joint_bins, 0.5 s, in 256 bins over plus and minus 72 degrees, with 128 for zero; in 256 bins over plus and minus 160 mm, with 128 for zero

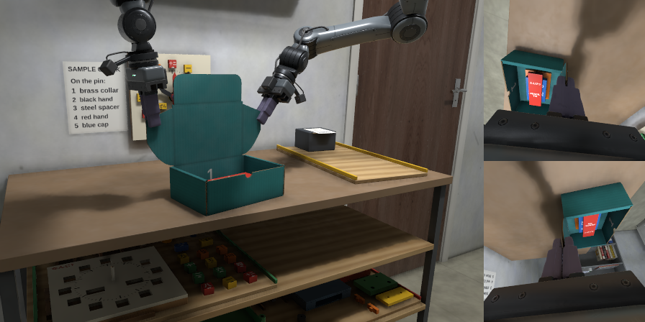R joints 4 46 -21 95 -58 -12 24, 426 -239 178, 25 56 -79, -91 41 0, 6. L joints 69 7 -93 45 -70 -3 13, 562 67 195, -6 -12 -99, 91 -41 0, 2. Torso joints 652. Base. Camera -19 775 314, 43 -87 -23, -89 -45 1

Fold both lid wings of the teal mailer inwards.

108 126 136 146 148 111 144 1 122 139 138 148 128 114 159 0 128 128 128 128
